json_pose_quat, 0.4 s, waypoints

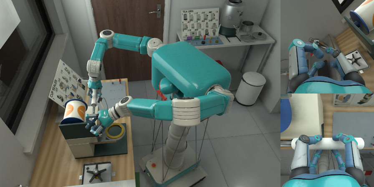R 473 -287 292, 15 -7 -99, -93 -35 -12, 40, tips 0 -26 122, 27 0 122, 0 27 122, -27 0 122. L 605 45 428, 87 -26 -41, -31 -95 -5, 6, tips 0 0 123, 19 0 91, 0 -19 91, -19 0 91. Base. Camera 660 670 1190, -34 -63 -70, -87 49 -3
{"right": {"position": [0.473, -0.287, 0.292], "rotation": [0.015, -0.819, 0.569, -0.081], "gripper": 0.040, "thumb": [0.000, -0.026, 0.122], "index": [0.027, 0.000, 0.122], "middle": [0.000, 0.027, 0.122], "ring": [-0.027, 0.000, 0.122]}, "left": {"position": [0.605, 0.045, 0.428], "rotation": [0.064, 0.828, -0.146, 0.538], "gripper": 0.006, "thumb": [0.000, 0.000, 0.123], "index": [0.019, 0.000, 0.091], "middle": [0.000, -0.019, 0.091], "ring": [-0.019, 0.000, 0.091]}, "base": [0.000, 0.000, 0.000]}

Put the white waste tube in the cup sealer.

{"right": {"position": [0.509, -0.200, 0.292], "rotation": [0.054, -0.783, 0.543, -0.299], "gripper": 0.025, "thumb": [0.000, -0.011, 0.116], "index": [0.005, -0.001, 0.112], "middle": [0.000, 0.005, 0.112], "ring": [-0.005, -0.001, 0.113]}}
